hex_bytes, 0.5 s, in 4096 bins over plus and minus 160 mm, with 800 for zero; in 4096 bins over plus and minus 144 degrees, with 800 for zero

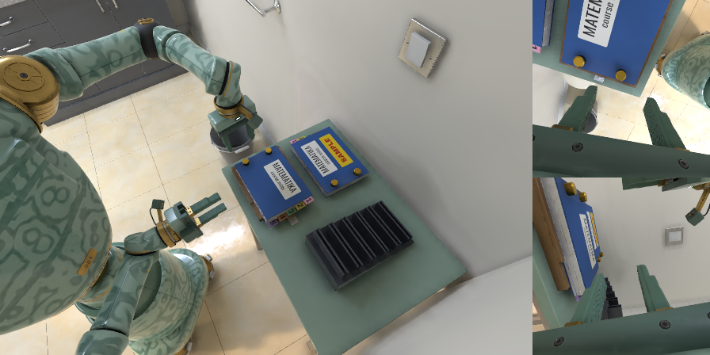R -176 620 314, 85 -3 53, -7 -100 7, 40. L -123 586 487, 1 100 0, -83 1 -56, 60. Base. Camera 750, -7 85 53, 100 8 0

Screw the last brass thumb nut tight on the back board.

800800800800800800A247FB8077DA800800800745800800800
